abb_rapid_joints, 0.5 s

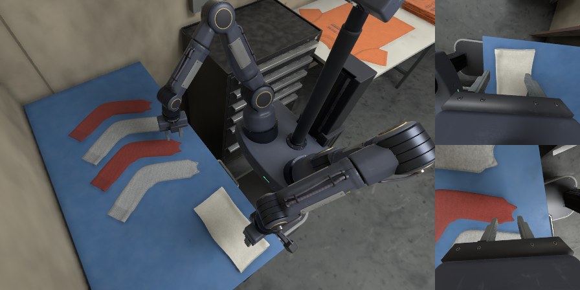R joints 13 20 3 113 -29 45 -65, 409 -294 936, 4 0 -100, -97 26 -4, 43. L joints -8 12 -5 115 -23 56 -71, 380 231 997, 0 0 -100, 100 3 0, 76. Torso joints 530. Base. Camera 625 330 1836, -32 -45 -83, -84 55 2
T_ROB_R: MoveAbsJ [12.6,19.7,2.9,113.1,-29.2,44.8,-64.9], vmax, fine, tool0;
T_ROB_R: g_MoveTo 43.2;
T_ROB_L: MoveAbsJ [-7.8,12.2,-4.8,115.0,-23.0,56.4,-71.5], vmax, fine, tool0;
T_ROB_L: g_MoveTo 76.4;
Set_torso [529.9];
Set_base [0.0,0.0,0.0];

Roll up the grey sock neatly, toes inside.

T_ROB_R: MoveAbsJ [28.1,26.4,-0.1,93.1,-22.2,52.6,-83.3], vmax, fine, tool0;
T_ROB_R: g_MoveTo 43.7;
T_ROB_L: MoveAbsJ [-7.9,12.2,-4.8,115.0,-23.1,56.4,-71.4], vmax, fine, tool0;
Set_base [0.1,0.0,0.0];
